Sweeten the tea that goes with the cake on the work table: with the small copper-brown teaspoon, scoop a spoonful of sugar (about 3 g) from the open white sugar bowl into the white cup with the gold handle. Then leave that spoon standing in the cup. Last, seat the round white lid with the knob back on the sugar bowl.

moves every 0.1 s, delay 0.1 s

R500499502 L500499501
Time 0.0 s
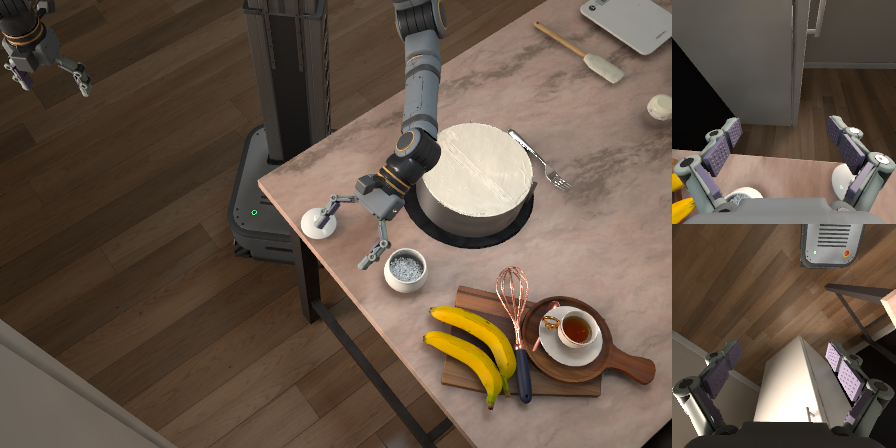C562 R363740452500600500599500486106e342634514 L497767379437550440432503574106e540739495

L501499501
L502499501499501499500
L503499501497502496500
L505499500495504493500
L507499500492506490500
L509499499490508487500
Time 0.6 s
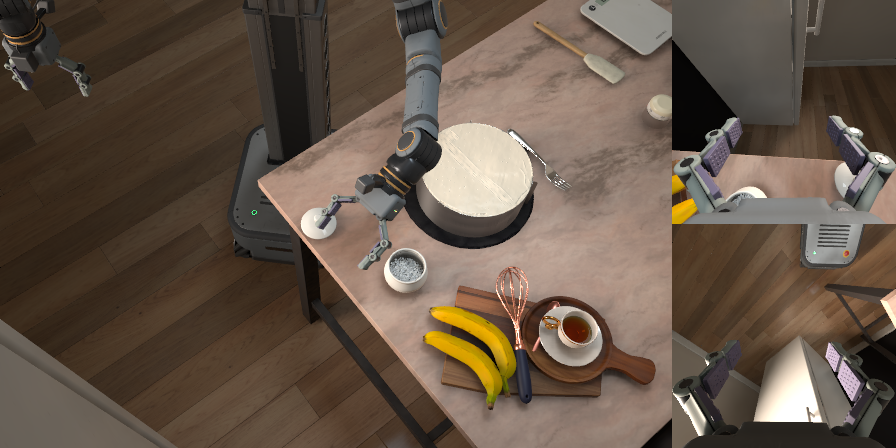C562 R362740452500600500599500486106e342634514 L498767379438550440434507575106e540739494

L511499498488510484500
L514499498486512480500
L516498497484514477500
L519498497482517474500
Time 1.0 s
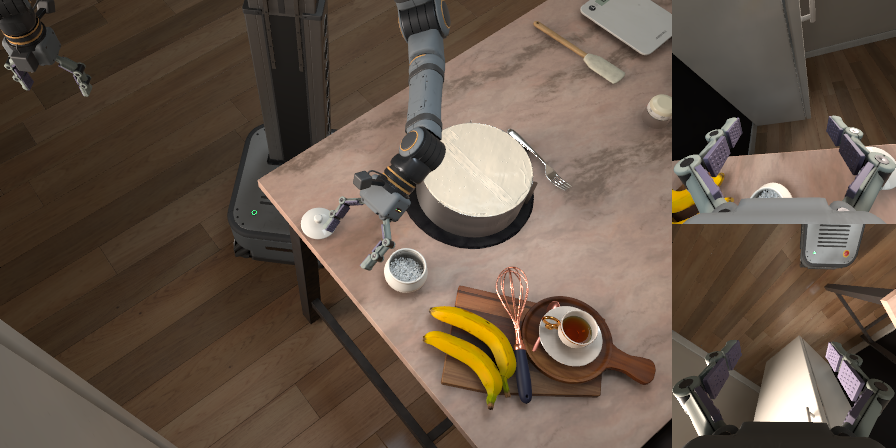C562 R363740452500600500599500486106e342634514 L501767378441554440447530579106e542738494

L521497497481519471500
L523497496480521468500
L526496496478523465500
L527495495478525463500
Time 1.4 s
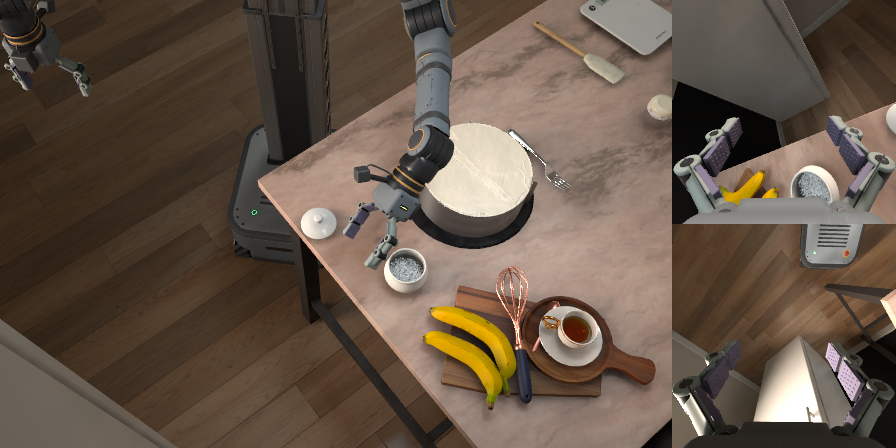C562 R363740452500600500599500486106e342634514 L508766377446559440478559578106e545736492

L530495496477528461500
L531494495477530459500
L534493495477532457500
L536491495478533455500
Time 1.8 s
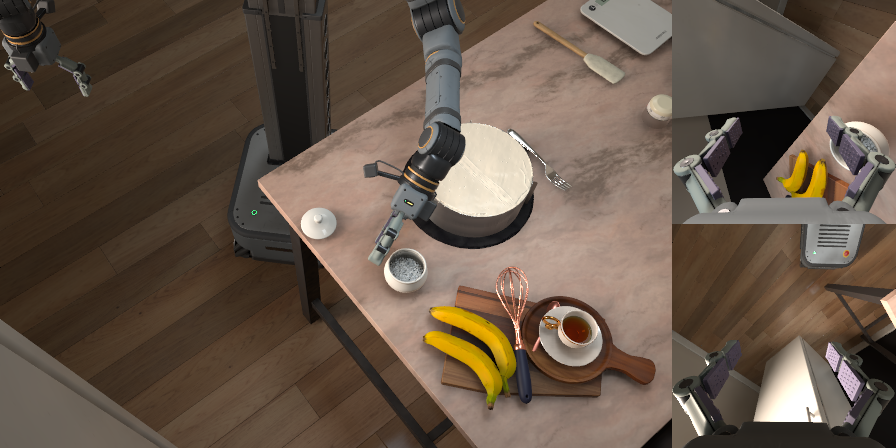C562 R363740452500600500599500486106e342634514 L517765375454565439529575559106e549733490

L538490495479535453500
L539489495480536452500
L540487495481538450500
L541486496482539450500
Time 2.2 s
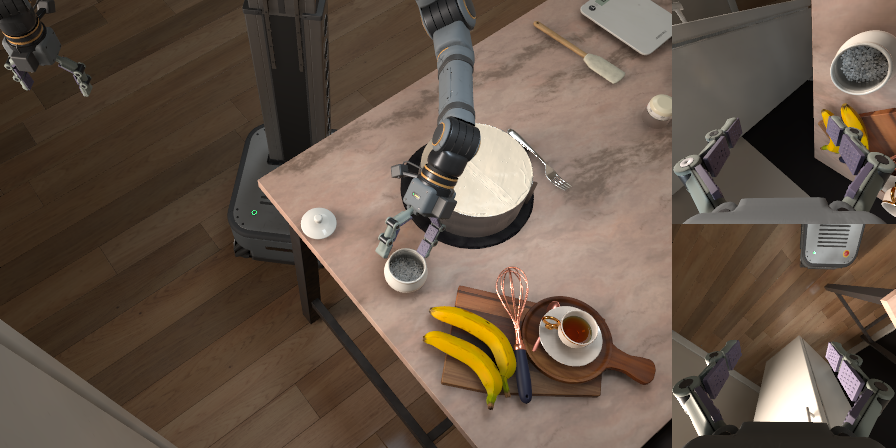C562 R363740452500600500599500486106e342634514 L528763373464570439575561526106e552730489

L542485496484540449500
L543483497486540449500
L543482497489541448500
L544480498491541448500
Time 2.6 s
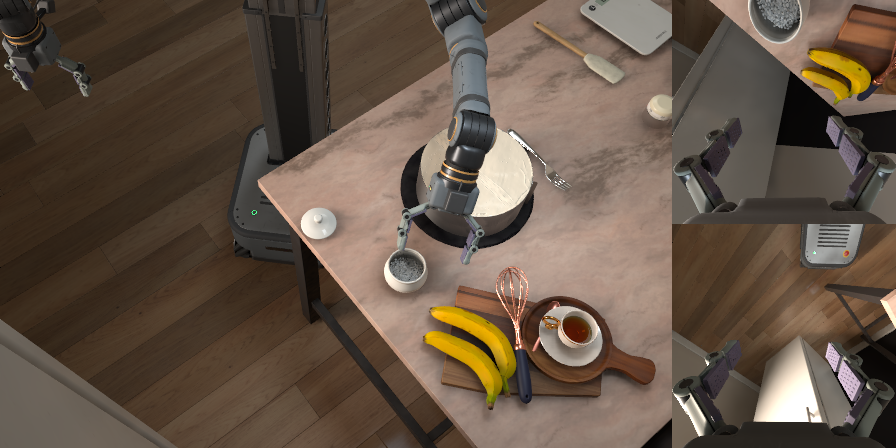C562 R363740452500600500599500486106e342634514 L542758371479575438596504474106e558725487

L543479498493540449500
L543478499495540450500
L542477500497539450500
L542476501500538451500
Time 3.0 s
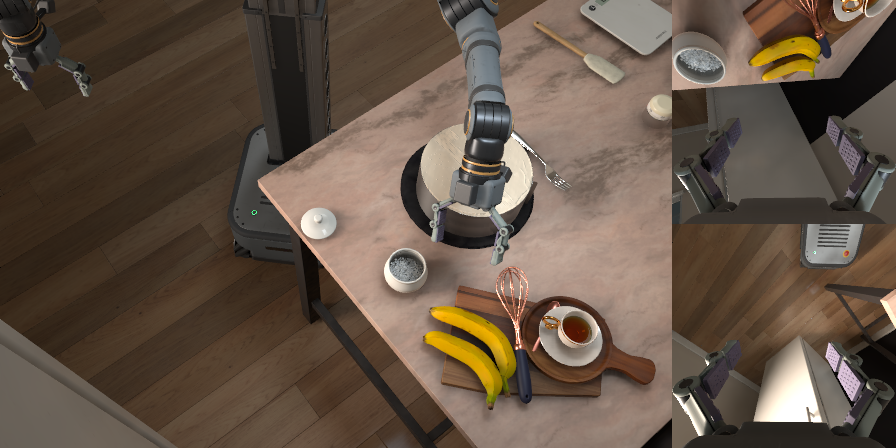C562 R363740452500600500599500486106e342634514 L554752370493577437570459441106e561721486

L540476502502537453500
L539475502503535455500
L537475503505533457500
L536475503506531458500
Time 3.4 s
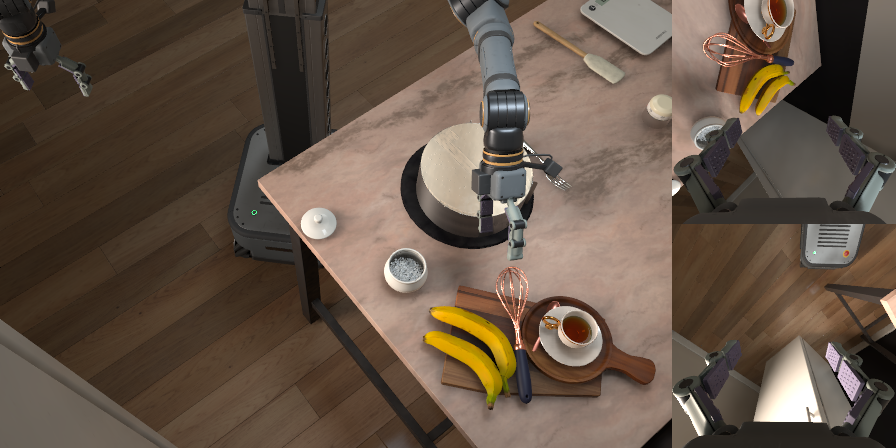C562 R363740452500600500599500486106e342634514 L569744370509577437504437423106e565715486

L533476504507529460500
L532477505508527463500
L529477505509525466500
L527478505509523469500
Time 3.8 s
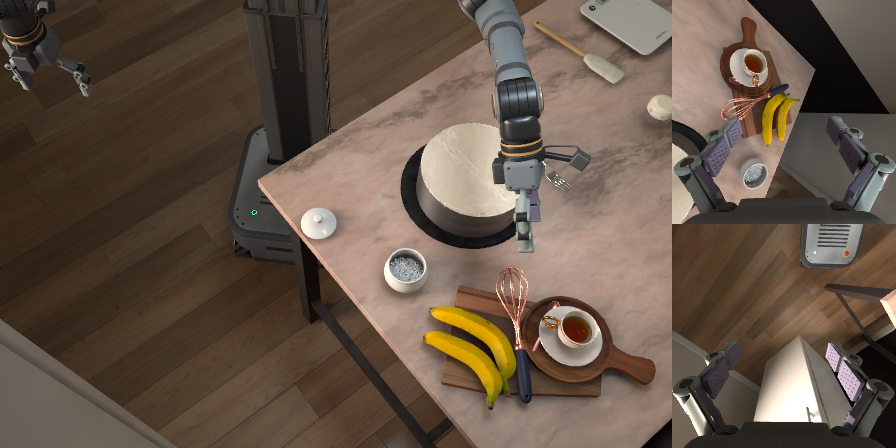C562 R363740452500600500599500486106e342634514 L579738371521576438459449424106e567713486

L524479505509521472500
L521481505509518474500
L519483505508516477500
L516485505507513481500
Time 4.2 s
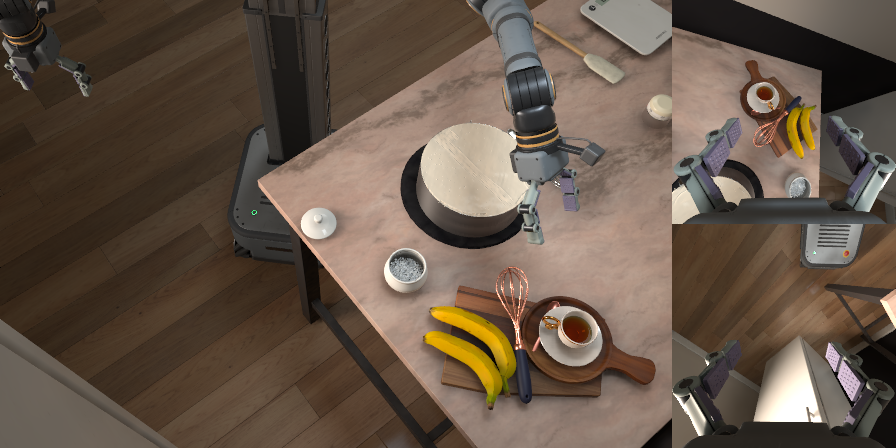C562 R363740452500600500599500486106e342634514 L588731372531573439427478436106e570709485

L513487504506511484500
L510489504505509487500
L507492503504506491500
L505494503503504494500
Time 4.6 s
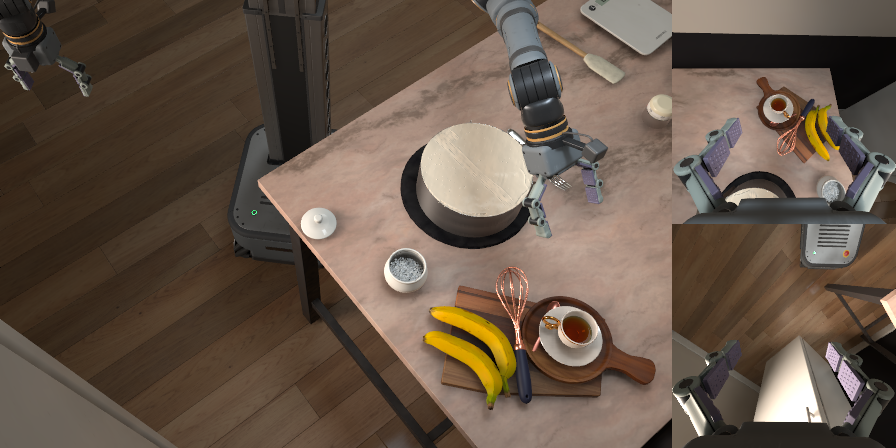C562 R363740452500600500599500486106e342634514 L591727372536571440417494444106e571708486

hold
hold
hold
hold
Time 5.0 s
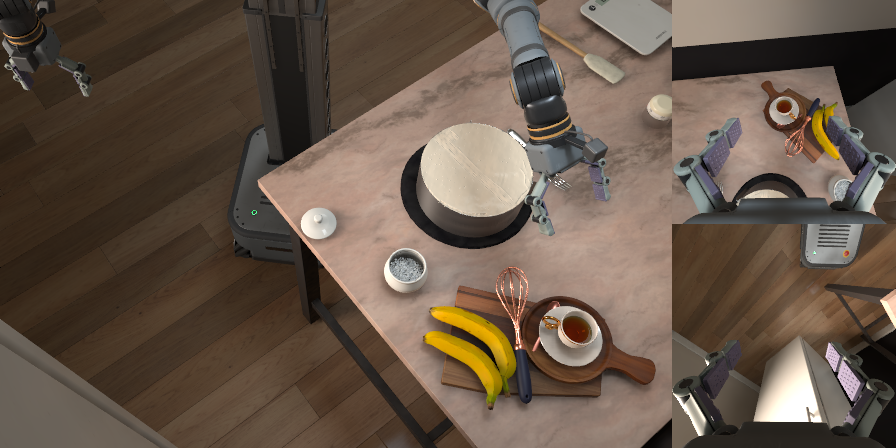C562 R363740452500600500599500486106e342634514 L593726373538571440415500447106e571707485

hold
hold
L499498503
hold
L499498503
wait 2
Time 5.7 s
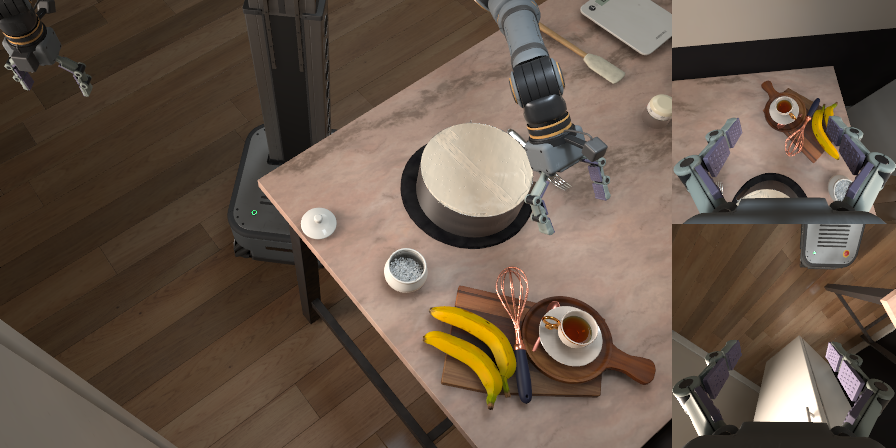C562 R363740452500600500599500486106e342634514 L593726373538571440415500447106e571707486

R499500502
R499503502e502502497 L500503502e498506499
R499509502e502508497 L500508502e498511499
R500516502e502515498 L500516502e498519498
R500523501e502522497 L499523502e498525498
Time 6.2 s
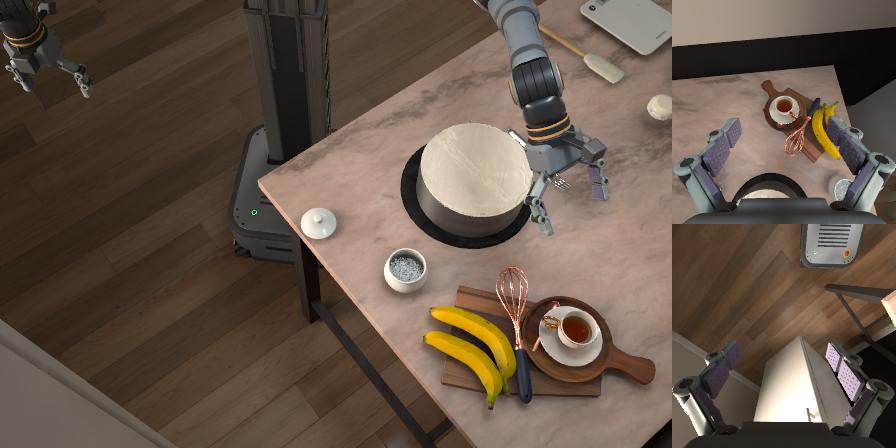C562 R363743452500600500599500486106e342637514 L593728373538571440415500447106e571709486

R500530501e502526496 L499529501e498530499
R499534501e502528494 L499533501e498532499
R499532502e502528495 L500532501e498532499
R499530502e502527497 L500530502e498531499
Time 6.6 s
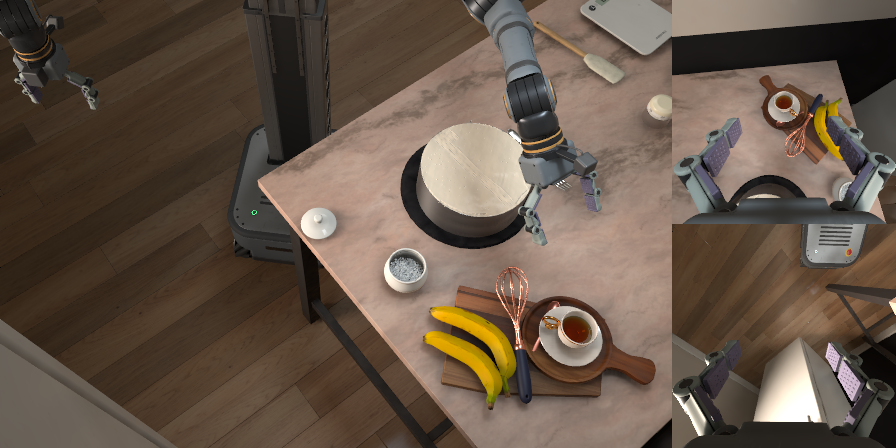C562 R363753452500600500599500486106e342645513 L593738373538571440415500447106e571718486

R499528502e501527498 L500527502e498530499
R500528502e502527498 L500527502e498530499
R500528502e502527498 L499527502e498531498
R500528502e502528498 L499528502e498531498
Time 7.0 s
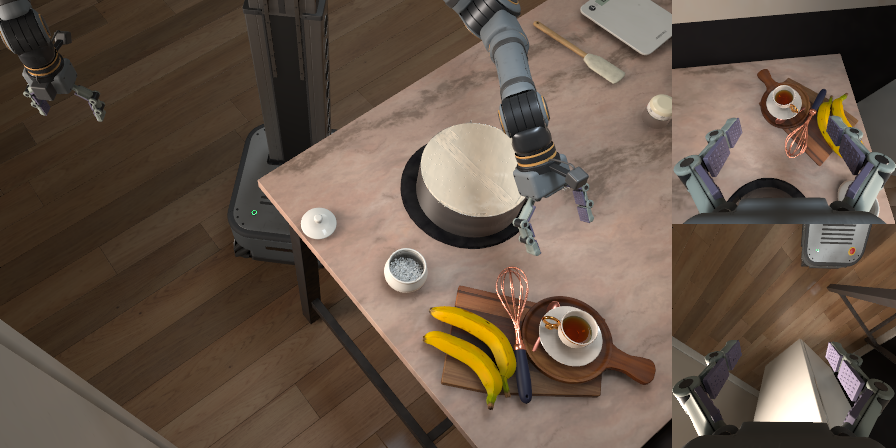C562 R363761452500600500599500486106e342652513 L593746373538571440415500447106e571725486

R499529502e501528498 L499528501e498531498
R499527502e501527498 L500527501e498530498
R499527502e501526498 L500526501e498529498
R499525501e502525499 L500524502e499528498
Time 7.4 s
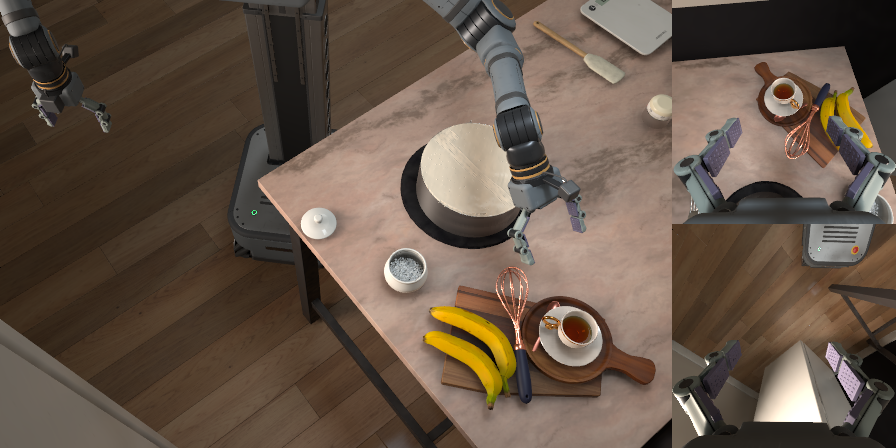C562 R363770452500600500599500486106e342661512 L593756373538571440415500447106e571734486

R499526501e502526498 L500526502e499529499
R499527501e502527498 L500526502e499530499
R500528502e501528498 L499528502e498531499
R500528502e501528498 L499528501e498531498
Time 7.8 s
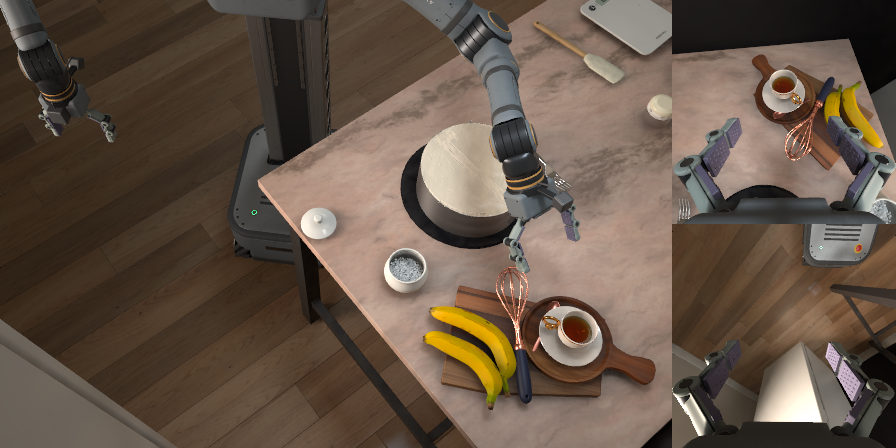C562 R363780452500600500599500486106e342672512 L593766373538571440415500447106e571745486

R500527502e501527499 L499527501e498530498
R499524502e501526501 L500524501e499529498
R499518502e500524503 L500518502e499525497
R499511502e501516502 L500511502e499517498
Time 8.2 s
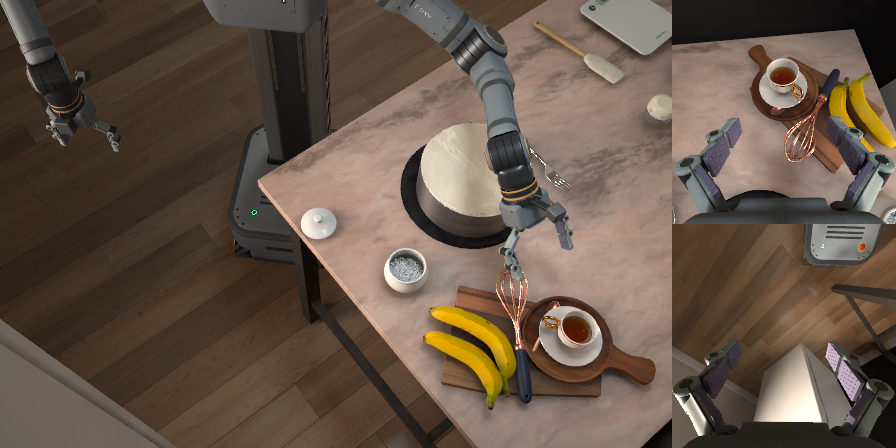C562 R363788452500600500599500486106e342679513 L593773373538571440415500447106e571752486

Re501508500
hold
hold
L500500501500500500460
L500502500500500500460
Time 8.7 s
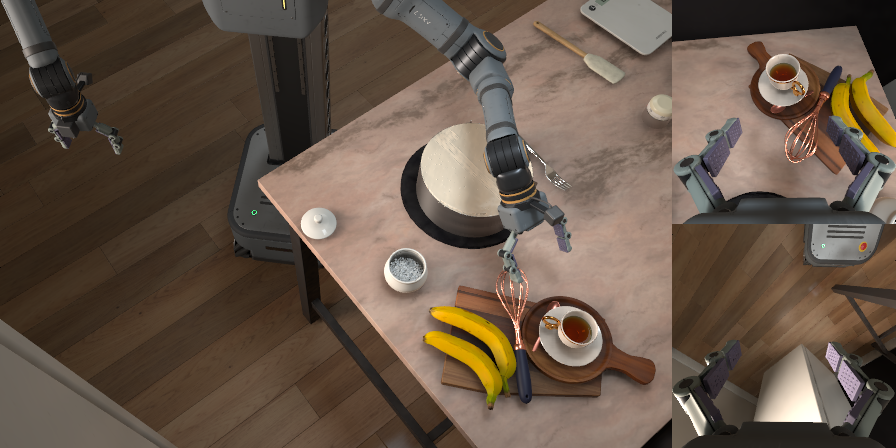C562 R363790452500600500599500486106e342684514 L593775373538571440415500447106e571756486

R500500501 L501505498500500500460
L503510496501500501500
L504514494502499501500
L505518492502499501500
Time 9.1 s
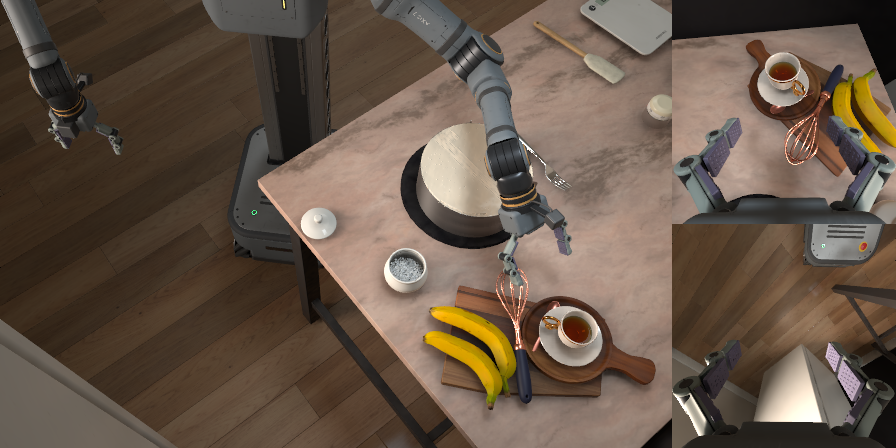C562 R363790452500600500599500486106e342683513 L594778372537572441415500447106e569758484

L505520491502499501500
L506520491502499501460
L506520491502499502460
L506520491502499501460
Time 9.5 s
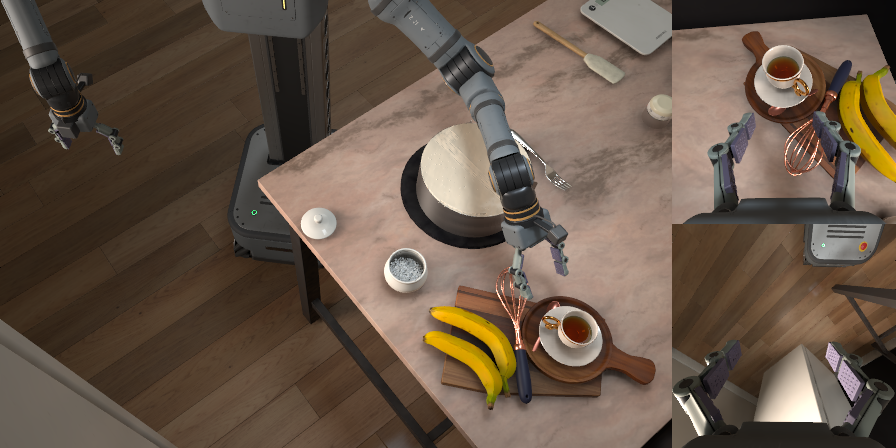C562 R363790452500600500599500486106e342683513 L595784369537574443416500446069e565760481

L505519491502499501460
L505520492502499501460
L505519492502500501460
L505518492501500501500
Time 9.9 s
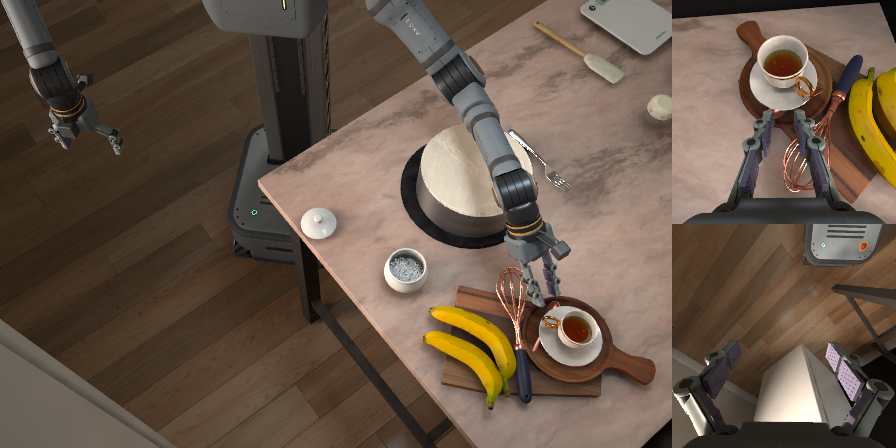C562 R363790452500600500599500486106e342683513 L597791365536576446417500445013e560762475

L506516493
L506511492
L507507491
L507502490
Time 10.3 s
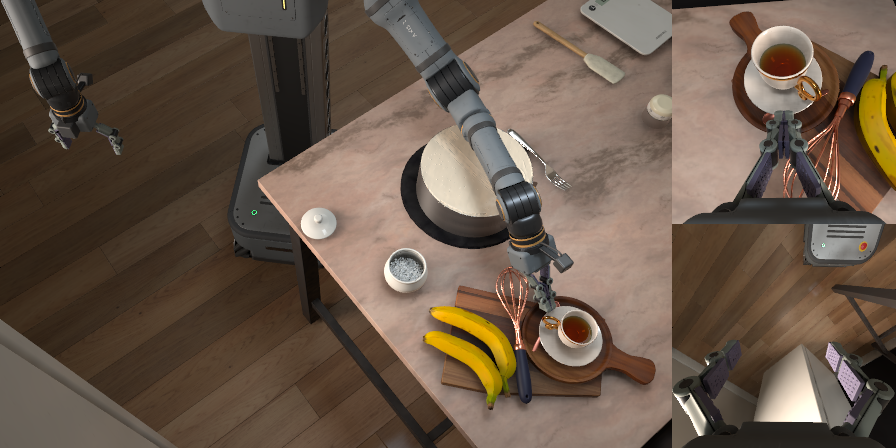C562 R363790452500600500599500486106e342683514 L599796363535577446416500445000e557762472

L507500489
L507499489
L509499488
L509499488
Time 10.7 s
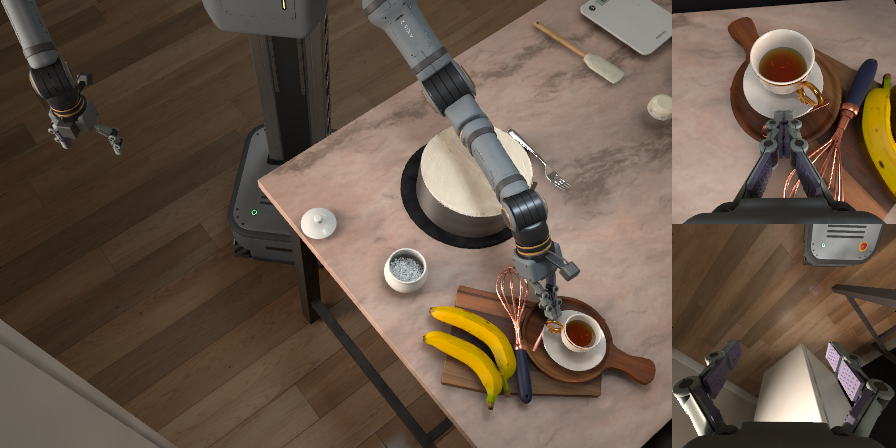C562 R363790452500600500599500486106e342683513 L602796358535577446416500445000e554758465

L508499489
L506499491
L504499494
L499497502
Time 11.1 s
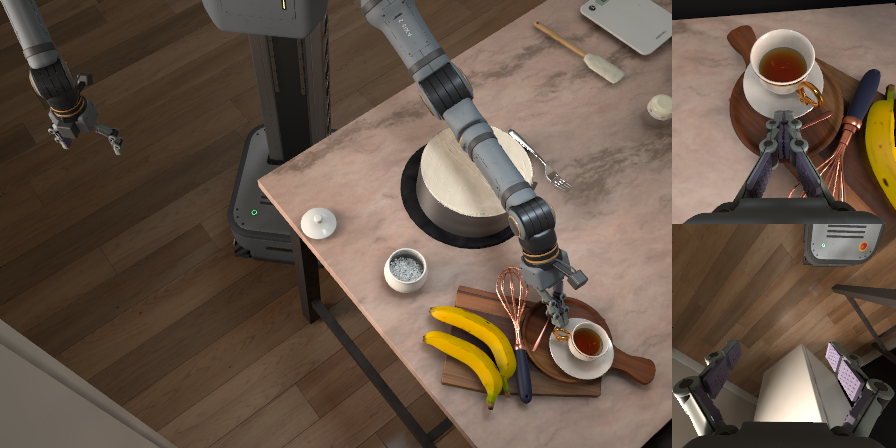C562 R363790452500600500599500486106e342683513 L604796355535577446416500445000e551753460

L494495510
L489492519
L485490524
L485490524
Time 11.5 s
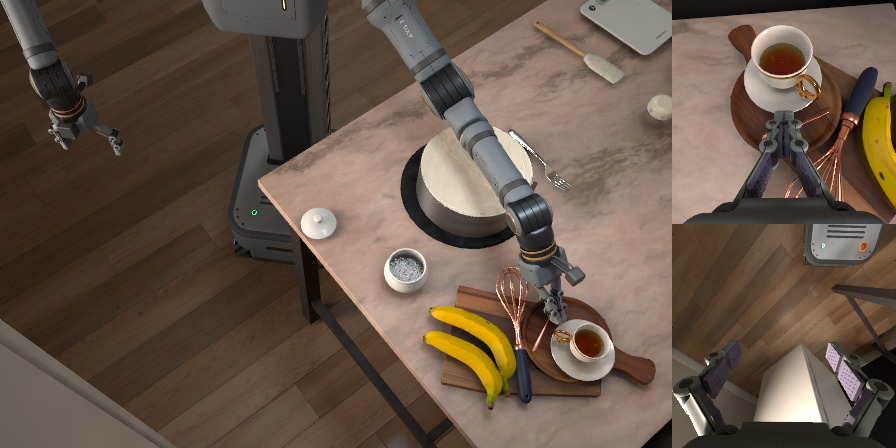C562 R363790452500600500599500486106e342683514 L602795359536576446417500445000e555759466

L487492519
L492495512
hold
hold
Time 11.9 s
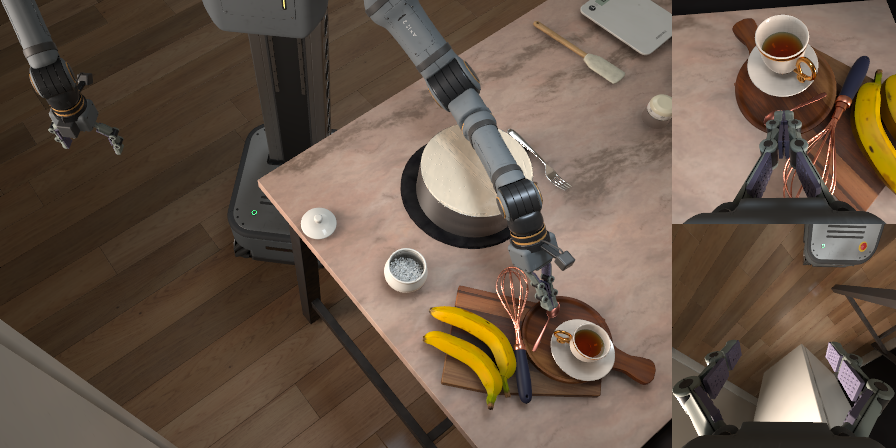C562 R363790452500600500599500486106e342683513 L599793363536576446416500445000e558762472

hold
hold
L497499498497499502500
L495500494493499504500
L491501488488498507500
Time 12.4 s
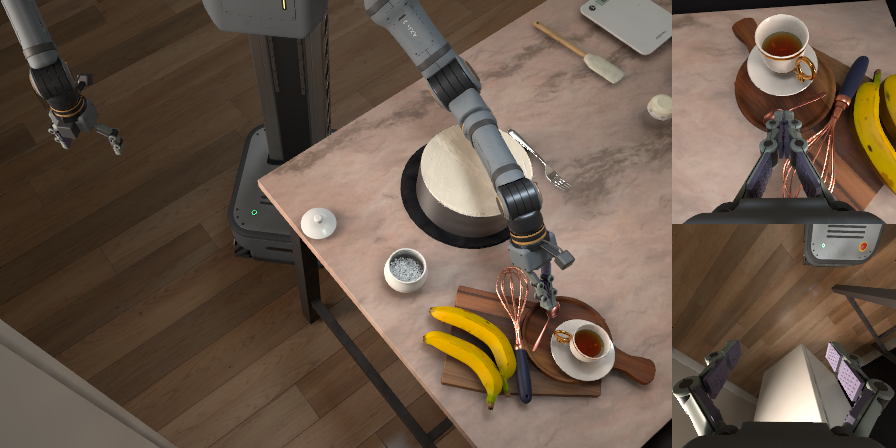C562 R363790452500600500599500486106e342683513 L598793363535576445417499445000e558762472

L490503485485498508500
L492505486486498508500
L496508491489499506500
L501510496
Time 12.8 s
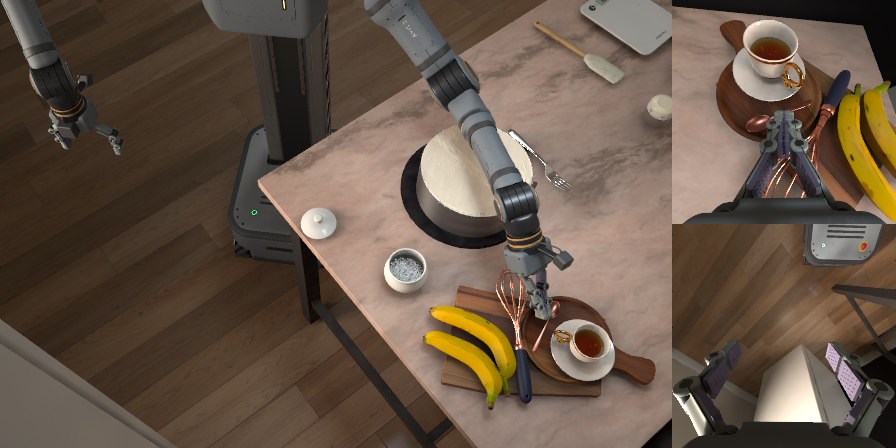C562 R363790452500600500599500486106e342683513 L596794358530570436419484444000e558763473

L504510500
L507508501
L509506503499500500500
L510502502
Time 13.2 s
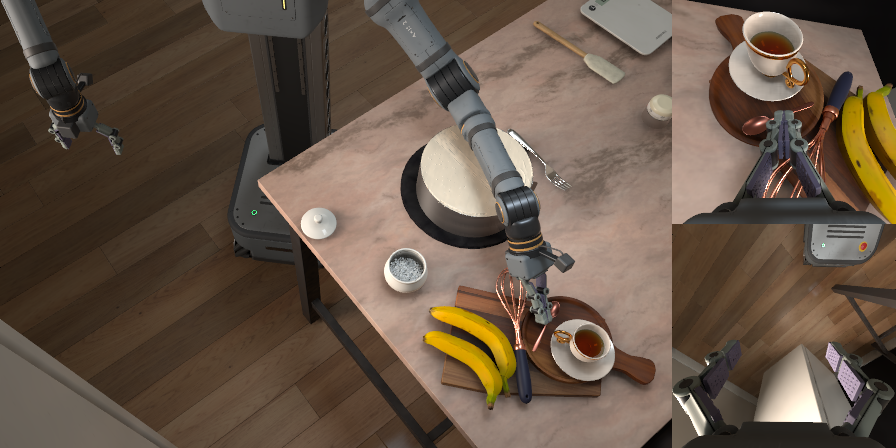C562 R363790452500600500599500486106e342683513 L597798357529568433419480445000e558764474

L511500503
L511499503
L511499503
L511499503
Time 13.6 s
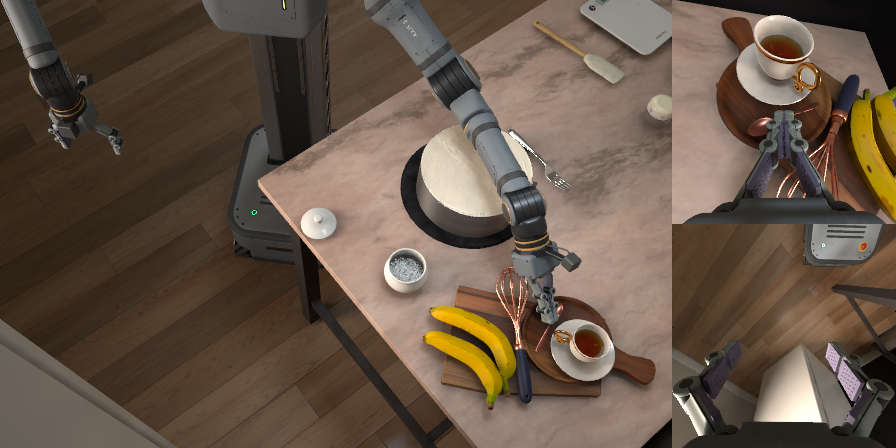C562 R363790452500600500599500486106e342683513 L601798358529568432419480445000e559763474

L512499503
L512499503
L512499503
L511499503
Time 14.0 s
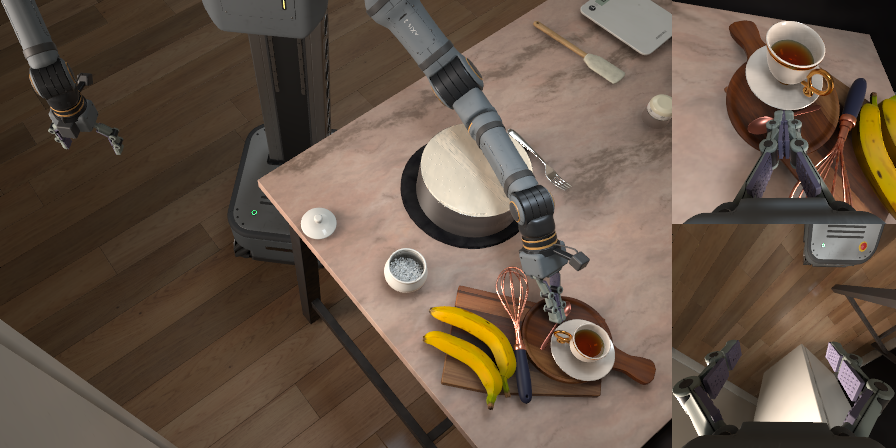C562 R363790452500600500599500486106e342683513 L605798358529568433419480445000e559761473

L512499503
L511499503
L511499503
L507498503
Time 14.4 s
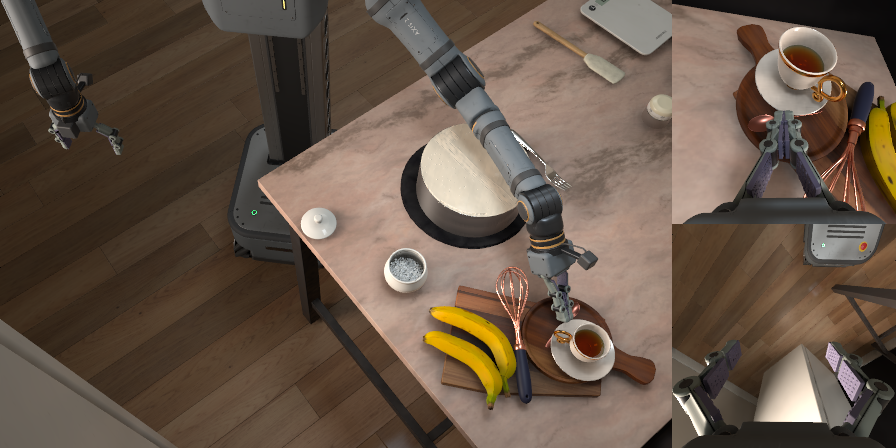C562 R363790452500600500599500486106e342683513 L608798359529568433419480445000e560760473

L503497502
L495492500
L489487499
L486485500
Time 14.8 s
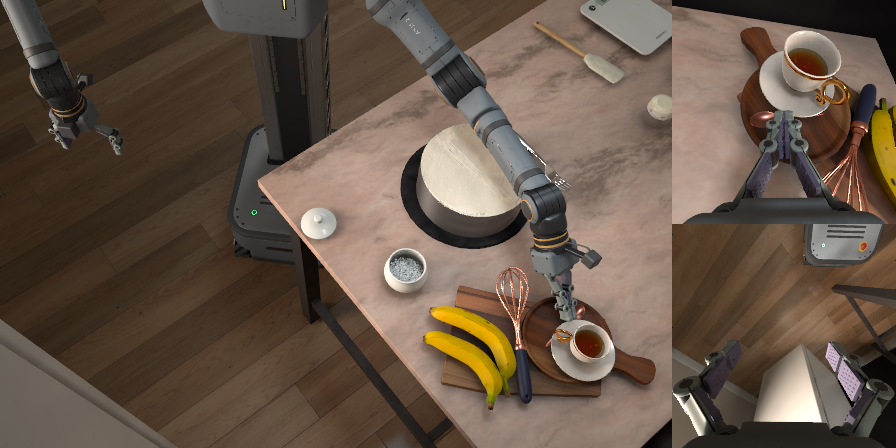C562 R363790452500600500599500486106e342683513 L608797359529568433419480445000e560760473

L488485500
L492490501
hold
L498497501
